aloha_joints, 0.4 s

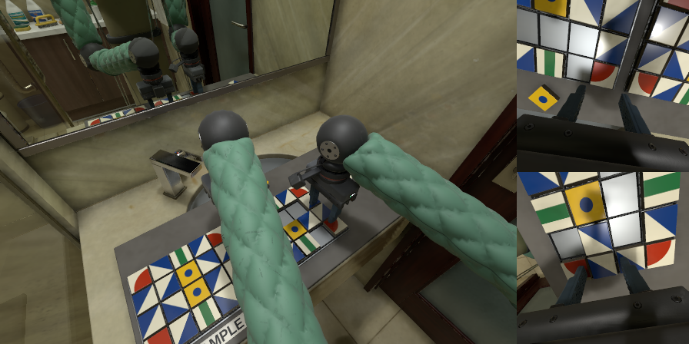R joints -6 -4 -16 110 -6 -105 104, 527 -72 41, 0 0 -100, 100 1 0, 54. L joints 6 0 -15 102 2 -107 16, 636 109 61, 0 0 -100, -1 100 0, 54. Torso joints 945. Camera 316 236 510, 61 -37 -70, -54 -84 -3
[0.099, 0.003, -0.256, 1.777, 0.030, -1.867, 0.277, 0.49, -0.108, -0.063, -0.285, 1.926, -0.097, -1.839, 1.809, 0.49, 0.945]

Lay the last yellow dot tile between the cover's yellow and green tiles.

[0.126, 0.011, -0.294, 1.757, 0.051, -1.872, 0.215, 0.49, -0.099, -0.058, -0.271, 1.970, -0.089, -1.889, 1.821, 0.49, 0.945]
